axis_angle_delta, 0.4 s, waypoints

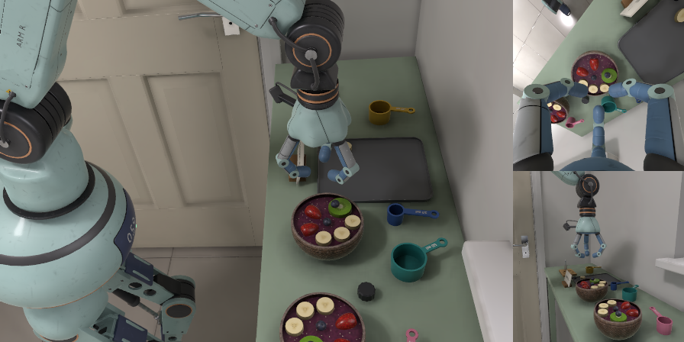R 457 -103 1024, 1 0 -100, 99 17 1, 34, tips 0 -25 132, 21 12 133, -21 13 133. Camera 389 -707 1641, -4 71 -70, 99 -5 -11

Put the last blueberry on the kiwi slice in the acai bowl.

position: -4.0 -1.2 1.3; rotation: 0.11 0.99 0.02 0.2; gripper: 3.4; thumb: 0.0 0.0 0.0; index: 0.1 0.0 0.0; middle: 0.0 0.0 0.0
